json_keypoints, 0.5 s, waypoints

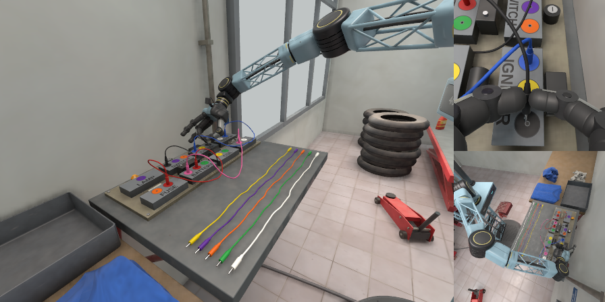R 870 -224 69, 16 73 -67, 98 -21 0, 2, tips 0 -15 158, 30 95 176, 0 9 161, -30 95 176. Base. Camera 416 526 378, 39 -84 -39, -91 -40 -5
{"arm": {"points": [851.0, -311.7, 149.4, 859.7, -222.1, 69.4, 880.8, -226.7, 69.4], "thumb": [0.0, -15.5, 158.5], "index": [30.3, 94.9, 176.2], "middle": [0.0, 9.4, 160.5], "ring": [-30.3, 94.8, 176.4]}, "base": [0.0, 0.0, 0.000]}

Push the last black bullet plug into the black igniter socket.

{"arm": {"points": [851.1, -315.9, 139.0, 860.6, -226.4, 59.0, 880.2, -230.7, 59.1], "thumb": [0.0, -3.5, 150.4], "index": [30.3, 94.5, 176.3], "middle": [0.0, -9.6, 147.5], "ring": [-30.3, 94.5, 176.6]}}
